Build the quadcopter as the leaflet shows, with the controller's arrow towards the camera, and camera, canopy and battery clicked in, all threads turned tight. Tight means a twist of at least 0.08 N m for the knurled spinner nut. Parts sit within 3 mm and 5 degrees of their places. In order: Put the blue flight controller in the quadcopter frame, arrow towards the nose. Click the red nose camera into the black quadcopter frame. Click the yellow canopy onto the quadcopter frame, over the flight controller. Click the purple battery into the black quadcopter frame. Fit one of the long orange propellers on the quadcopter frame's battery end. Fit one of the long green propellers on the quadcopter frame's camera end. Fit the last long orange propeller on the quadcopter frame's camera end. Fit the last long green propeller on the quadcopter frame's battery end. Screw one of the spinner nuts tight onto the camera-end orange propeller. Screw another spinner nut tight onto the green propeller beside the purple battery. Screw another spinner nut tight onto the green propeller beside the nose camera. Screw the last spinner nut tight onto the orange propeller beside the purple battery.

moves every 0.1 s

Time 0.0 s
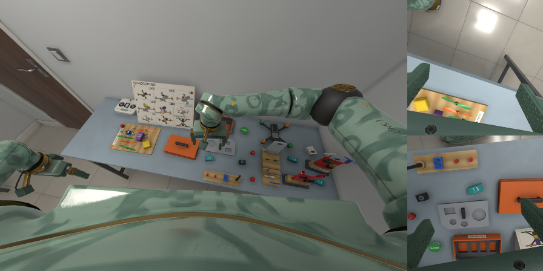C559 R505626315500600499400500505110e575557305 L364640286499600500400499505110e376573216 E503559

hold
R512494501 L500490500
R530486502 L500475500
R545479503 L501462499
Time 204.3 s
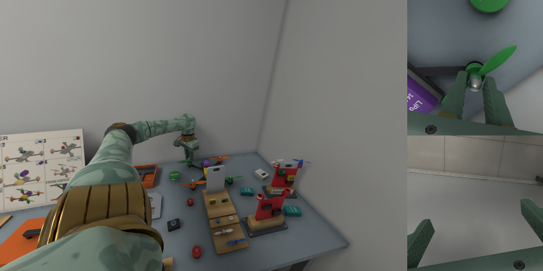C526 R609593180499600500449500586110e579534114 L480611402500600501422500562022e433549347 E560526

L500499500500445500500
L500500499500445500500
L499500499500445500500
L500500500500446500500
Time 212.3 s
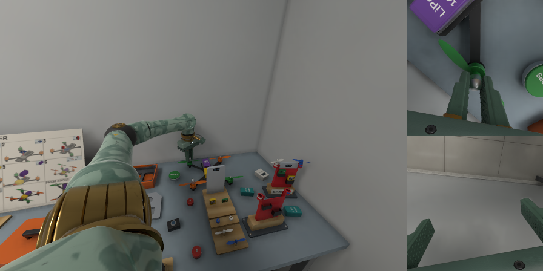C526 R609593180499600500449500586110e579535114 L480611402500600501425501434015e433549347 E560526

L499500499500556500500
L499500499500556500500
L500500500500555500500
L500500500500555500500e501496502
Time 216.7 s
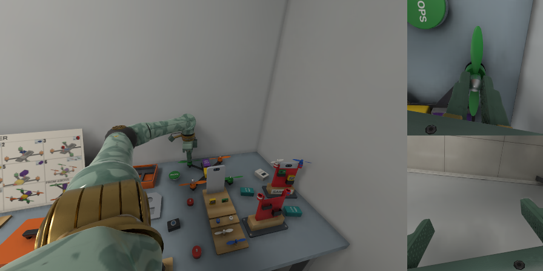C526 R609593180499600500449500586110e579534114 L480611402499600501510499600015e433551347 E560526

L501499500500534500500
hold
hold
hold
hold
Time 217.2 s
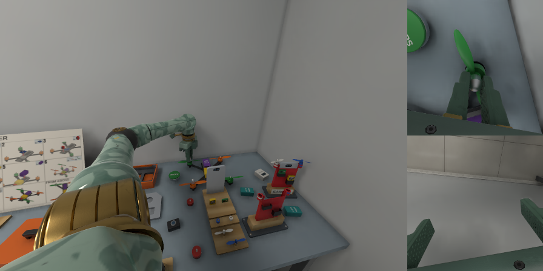C526 R609593180500600500449500586110e579534114 L480611402499600501539499592015e433553347 E560526

L500499499500478500510
L499499499500456500507
L499499499500446500500
L499500500500445500500
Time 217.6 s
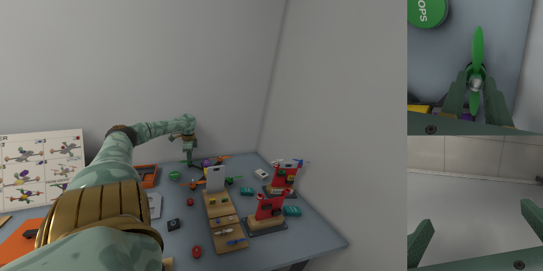C526 R609593180499600500449500586110e579535114 L480611402500600501490499600022e433550347 E560526

L499500500500444500500
L499499500500445500500
L500499500500445500500
L500499500500445500500
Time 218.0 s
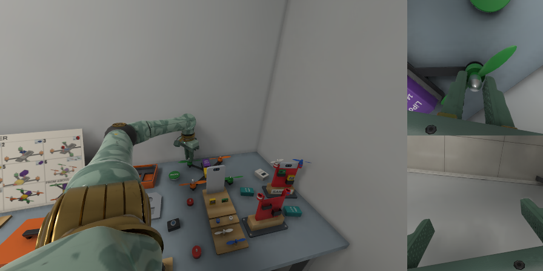C526 R609593180499600500449500586110e579534114 L480611402499600501422499562022e433548347 E560526

L500500499500445499500
L499500499500445499500
L499500500500445500500
L500499500500445501500
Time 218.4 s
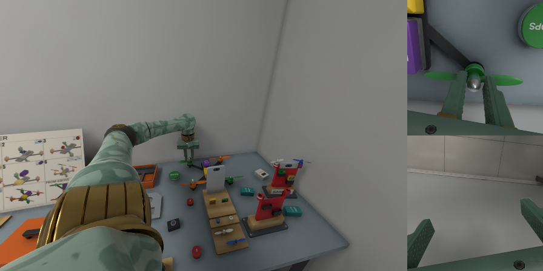C526 R609593180500600500449500586110e579534114 L480611402500600501401500487022e433549347 E560526

L500499500500445500500
L500499500500445500500
L499500500500446500500
L500499500500452500478
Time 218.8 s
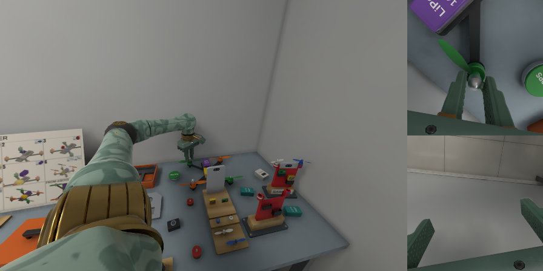C526 R609593180500600500449500586110e579534114 L480611402499600500439500421022e433548347 E560526

L500499499500489499500
L500499500500529500500
L500499500500551500500
L500499500500555500500
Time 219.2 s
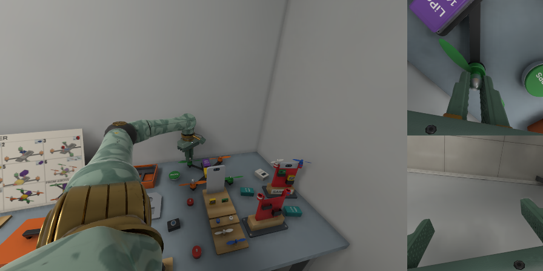C526 R609593180499600500449500586110e579535114 L480610402500600500425500434015e433548347 E560526

L500499499500556500500
L500499499500556500500
L500500499500555499500e499501500
L500499500500554500500
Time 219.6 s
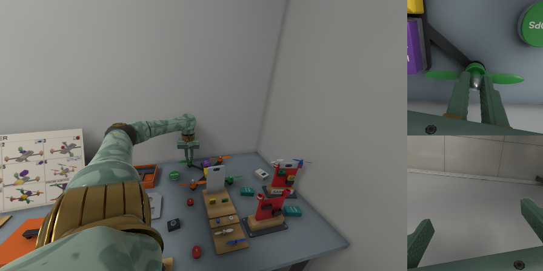C526 R609593180499600500449500586110e579534114 L480611402500600501400500509015e433549347 E560526

L500499500500555500500
L500499500500555500500
L499499499500555500500
L499499499500555500500
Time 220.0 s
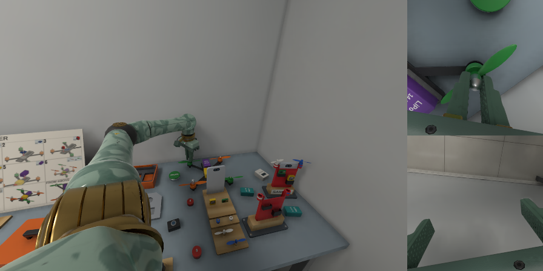C526 R609593180499600500449500586110e579534114 L480611402500600501436499577015e433549347 E560526

L500499500500556500500
L500499500500555500500e501501501
L500499500500555500500
L500499500500548500510
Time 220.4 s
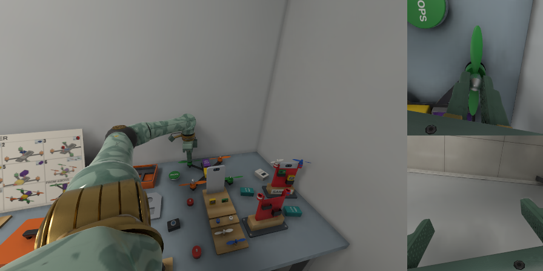C526 R609593180499600500449500586110e579534114 L480611402500600501510499599015e433551347 E560526

L500499500500511500508
L499500499500471500500
L499500499500449500500
L499500500500445500500
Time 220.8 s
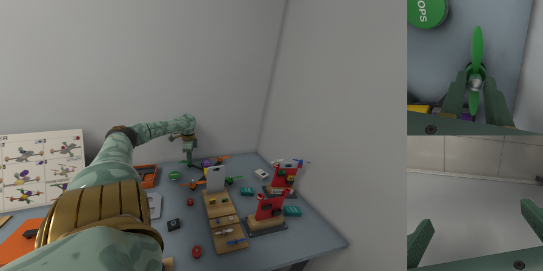C526 R609593180499600500449500586110e579535114 L480611402500600501490499600023e433551347 E560526

L500499500500444500500
L500500500500444500500
L500499500500445500500
L499499499500445500500
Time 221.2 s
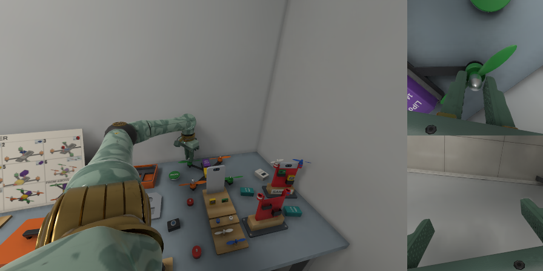C526 R609593180499600500449500586110e579535114 L480611402499600501422499562023e433548347 E560526

L499499499500445500500
L500500500500445499500
L500499500500445500500
L500500499500445500500
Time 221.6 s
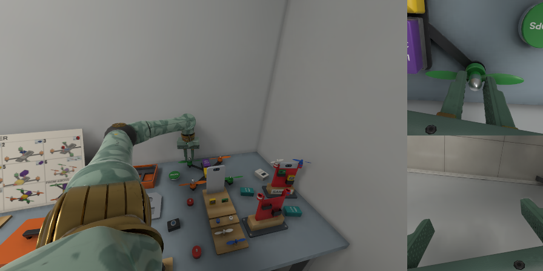C526 R609593180499600500449500586110e579534114 L480611402500600501401500488023e433549347 E560526

L500500500500445500500
L499500500500445500500
L499499500500445500500
L500500500500448500500
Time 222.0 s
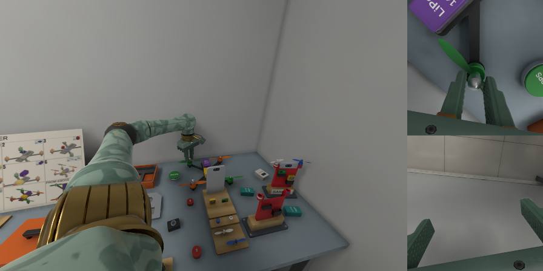C526 R609593180499600500449500586110e579535114 L480611402500600500439500421023e433548347 E560526

L500500500500467500500
hold
L500499500501498500500
hold
